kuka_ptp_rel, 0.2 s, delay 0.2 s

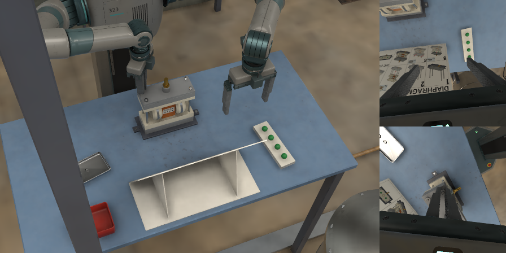R joints 122 25 -100 123 -63 79 42, 431 -60 1081, 0 -1 -100, -77 64 0, 12. L joints 122 24 -109 66 118 -98 39, 700 195 1191, 0 0 -100, 0 100 0, 128. Torso joints 671. Base. Camera 1532 -394 2420, -53 26 -81, 39 92 3

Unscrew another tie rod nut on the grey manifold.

R: PTP_REL {A1 -2.68, A2 0.20, A3 3.20, A4 0.08, A5 -1.06, A6 2.66, A7 -21.60}
R: GRIP(6.0)
